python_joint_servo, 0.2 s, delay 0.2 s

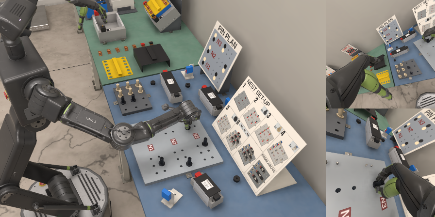R joints 57 47 -48 57 89 -64 -47, 604 -367 26, 1 0 -100, 74 67 1, 16, tips 15 31 124, 24 61 125, 6 62 125, -10 43 57, -22 41 52. L joints 139 25 -84 106 104 -98 82, 360 35 434, 0 0 -100, -100 0 0, 96, tips 15 12 123, 21 -106 124, 4 -106 125, -13 -107 122, -28 -104 102. Torso joints 446. Base. Camera -74 -1247 1174, 38 62 -69, 85 -53 0
right.servo_j([1.002, 0.812, -0.841, 0.993, 1.547, -1.109, -0.812])
right.gripper.move(0.016)
right.move_thumb(0.015, 0.031, 0.124)
right.move_index(0.024, 0.061, 0.125)
right.move_middle(0.006, 0.062, 0.125)
right.move_ring(-0.010, 0.043, 0.057)
right.move_little(-0.022, 0.041, 0.052)
left.servo_j([2.427, 0.440, -1.466, 1.852, 1.809, -1.703, 1.439])
left.gripper.move(0.096)
left.move_thumb(0.015, 0.012, 0.123)
left.move_index(0.021, -0.106, 0.124)
left.move_middle(0.004, -0.106, 0.125)
left.move_ring(-0.013, -0.107, 0.122)
left.move_little(-0.028, -0.104, 0.102)
torso.move(0.446)
base.move(0.000, 0.000, 0.000)

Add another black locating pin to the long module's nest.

right.servo_j([1.007, 0.817, -0.841, 1.004, 1.545, -1.116, -0.802])
right.gripper.move(0.028)
right.move_thumb(0.015, 0.025, 0.124)
right.move_index(0.024, 0.069, 0.126)
right.move_middle(0.006, 0.069, 0.125)
right.move_ring(-0.010, 0.040, 0.065)
right.move_little(-0.021, 0.039, 0.057)
